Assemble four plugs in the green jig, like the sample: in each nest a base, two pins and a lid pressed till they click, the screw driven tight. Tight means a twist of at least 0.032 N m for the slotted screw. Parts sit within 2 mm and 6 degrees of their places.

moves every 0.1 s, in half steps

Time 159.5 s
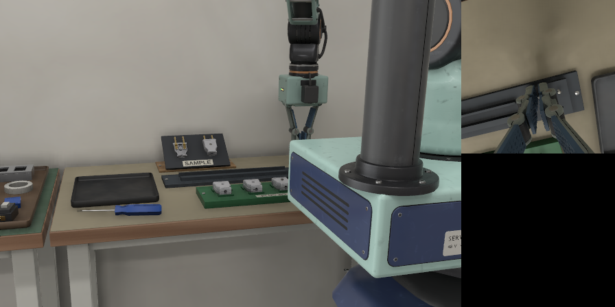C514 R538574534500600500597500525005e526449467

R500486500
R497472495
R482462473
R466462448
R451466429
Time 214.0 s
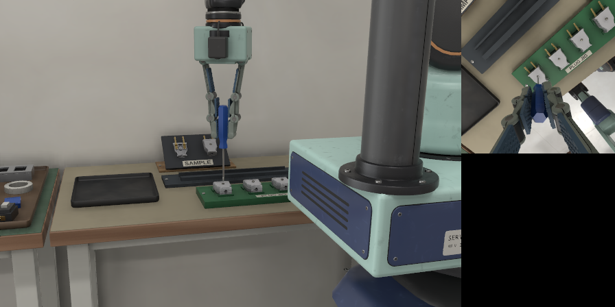C514 R496548486501600498600499491017e517425422

R496500499498382499500
R496500499500382500500e521492514
R497500497500380500500
R498500493500380500500
R499500496498382499500
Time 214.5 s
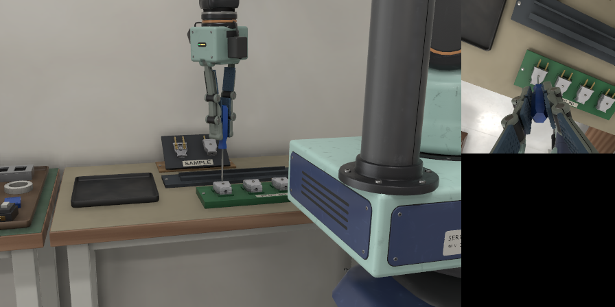C514 R495548486502600500552499585017e524422426

R499500496498380499500
R501502496500380500500e520494509
R503502497500386500500
R501502496500418500500
R502504499500452500500
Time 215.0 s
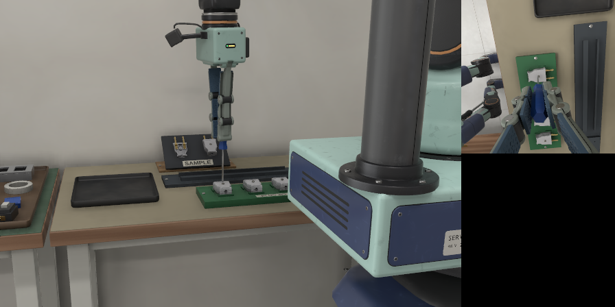C514 R495549485502600501455500589017e530421429

R501504502
R498502506500498500500
R498502506500514500500
R500504500500522500500
R501502498500516500500
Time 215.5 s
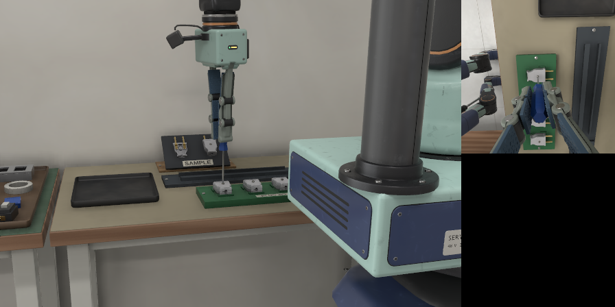C514 R495549485502600501455500589017e530421430

hold
R500502500500502500500
hold
hold
R500502500500550500500
